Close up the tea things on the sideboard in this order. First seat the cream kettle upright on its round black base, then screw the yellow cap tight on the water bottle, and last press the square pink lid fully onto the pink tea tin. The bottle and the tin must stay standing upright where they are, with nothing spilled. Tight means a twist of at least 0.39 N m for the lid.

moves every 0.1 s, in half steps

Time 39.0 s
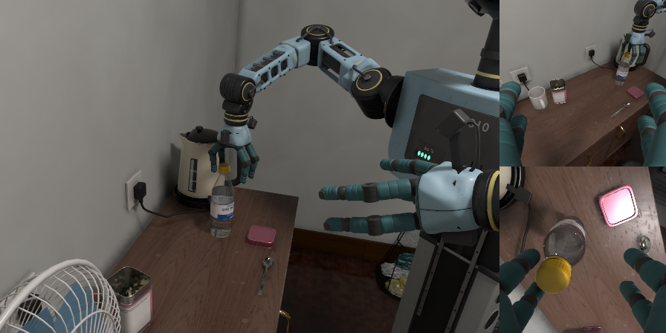C525 R497620497500600500583500444078t519453631i519546631m481546632r481453632e550543548 L538560363436535568573499569112t519566631i519434631m481434631r481566631e635587327

Rt500511500i500489500m500490500r500510500
Rt500511500
Rt500511499i500489499m500490499r500510499
Rt500500499i500499499m500500499r500500499
Rt500498500
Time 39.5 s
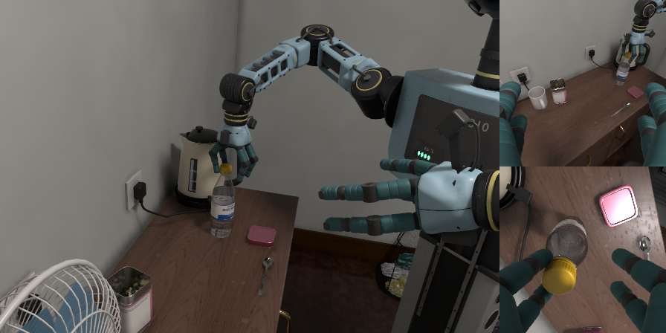C525 R497620498500600500583500444057t519463631i519536631m481537631r481462631e550543548 L538560363436535568573499569112t519566631i519434631m481434631r481566631e635587327

Rt500502500i500498500m500498500r500502500
hold
hold
hold
Ri500498500
